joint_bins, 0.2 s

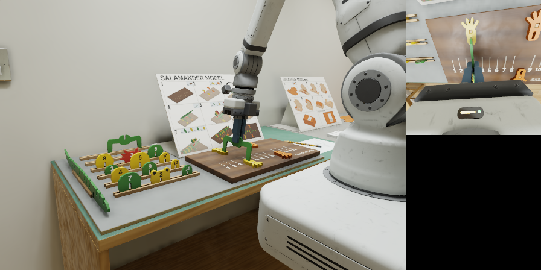R joints 11 23 129 12 29 -21, 451 -55 89, 1 10 -99, -2 -99 -10, 4. Torso joints 546. Base. Camera -97 521 293, 76 -61 -24, -62 -78 2

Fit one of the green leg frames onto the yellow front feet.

126 128 128 123 127 134 0 128 128 128 128
